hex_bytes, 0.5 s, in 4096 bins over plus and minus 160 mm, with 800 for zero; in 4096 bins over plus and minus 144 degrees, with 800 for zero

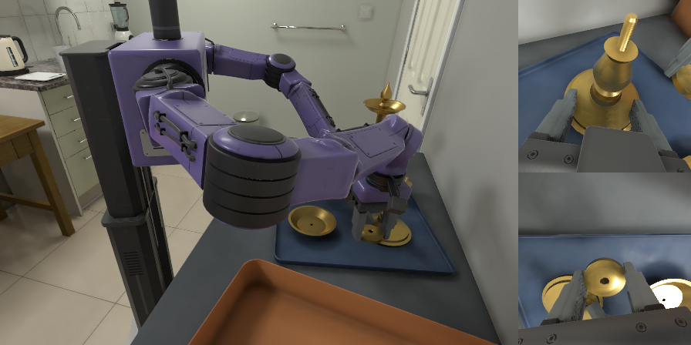R 239 429 494, 0 100 0, -100 0 -8, 50. L 295 461 598, 51 58 -64, -78 0 -63, 72. Base. Camera 1351, 0 50 87, 100 -1 0

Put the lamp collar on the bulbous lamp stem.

62F5AF4498007FB5E08578008008008008008003BE800800800
